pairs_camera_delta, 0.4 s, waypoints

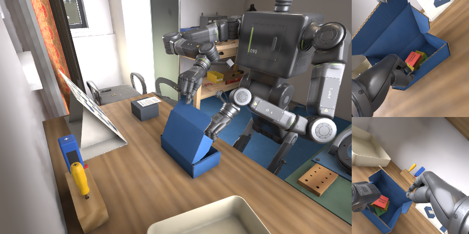R 48 -62 749, -22 95 22, -55 6 -83, 0, tips 14 43 124, 16 53 126, 7 44 71, -10 41 63, -21 39 57. L 126 105 796, -8 88 47, 88 -16 44, 0, tips 16 -45 123, 16 -56 125, 6 -45 63, -10 -43 56, -22 -42 50. Base. Camera 553, 0 -86 -51

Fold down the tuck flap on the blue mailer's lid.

R: position x=-10 y=+43 z=+20 rotation rx=-4.0 ry=-1.2 rz=+2.6 thumb thumb_x=+1 thumb_y=+8 thumb_z=-3 index index_x=+1 index_y=-8 index_z=-3 middle middle_x=+0 middle_y=+0 middle_z=-1 ring ring_x=+0 ring_y=+0 ring_z=-1 little little_x=+0 little_y=+0 little_z=+0 | L: position x=+1 y=+7 z=+5 rotation rx=+0.3 ry=+0.6 rz=-0.6 thumb thumb_x=+5 thumb_y=-37 thumb_z=-24 index index_x=+9 index_y=+43 index_z=-30 middle middle_x=+0 middle_y=+0 middle_z=+1 ring ring_x=+0 ring_y=+0 ring_z=+0 little little_x=+0 little_y=+0 little_z=+0 | base forward=+0 left=+0 turn_left=+0.0
